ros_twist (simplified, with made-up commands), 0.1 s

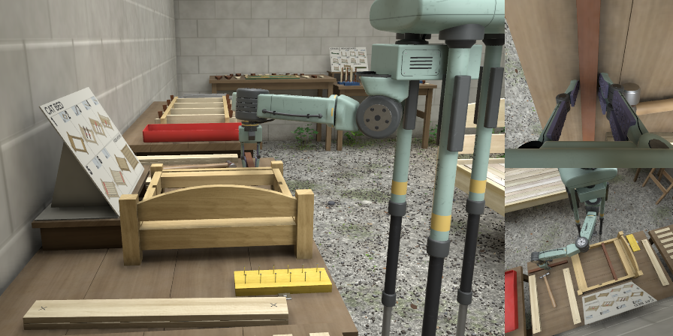R 525 -533 23, 0 1 -100, 100 0 0, 34. Base. Camera 639 1213 489, -7 -96 -26, -100 7 -1

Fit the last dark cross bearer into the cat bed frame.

twist: {linear: {x: 0.000, y: 0.000, z: 0.000}, angular: {x: 0.00, y: 0.00, z: 0.00}}
gripper: {position: 0.012}
cmd_vel: {linear: {x: 0.000, y: 0.000}, angular: {z: 0.00}}
